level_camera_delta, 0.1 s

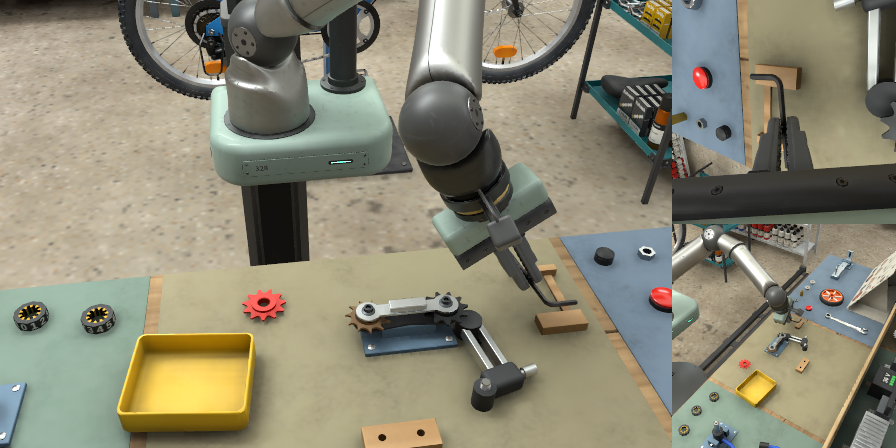R 206 504 551, 50 87 2, -84 49 -24, 6. Base. Camera 1426, -1 62 79, 100 1 0

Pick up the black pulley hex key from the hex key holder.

R471485490473478500494 B500500500
